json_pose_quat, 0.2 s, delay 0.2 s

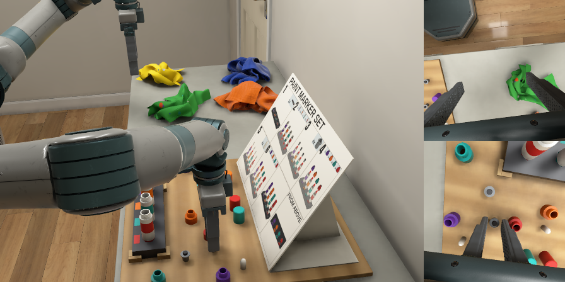R 592 -203 43, 0 0 -100, 2 100 0, 28. L 456 396 244, 0 0 -100, 0 100 0, 128. Camera 496 -974 746, 12 86 -50, 99 -16 -4
{"right": {"position": [0.592, -0.203, 0.043], "rotation": [0.001, 0.011, 1.000, -0.001], "gripper": 0.028}, "left": {"position": [0.456, 0.396, 0.244], "rotation": [0.001, 0.000, -1.000, 0.000], "gripper": 0.128}}

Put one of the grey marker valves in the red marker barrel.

{"right": {"gripper": 0.000}, "left": {"position": [0.456, 0.396, 0.243], "rotation": [0.001, 0.000, -1.000, -0.001]}}
